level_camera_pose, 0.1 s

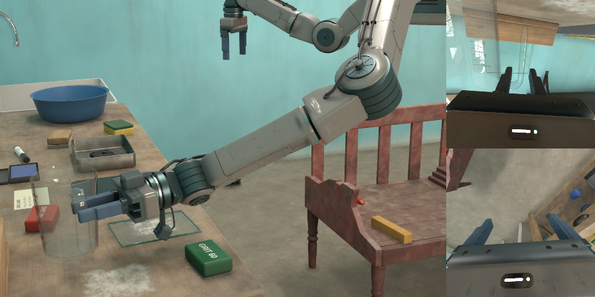R 30 320 2168, 0 100 0, -47 0 -88, 110. L -252 416 1036, -89 7 -45, 46 3 -89, 32. Camera 524, -1 29 96, 100 3 0
R507580792500600500453500412110 L437604509411507455546503411032

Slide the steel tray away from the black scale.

R508580792500600500453500412110 L445603513411508455546502411036
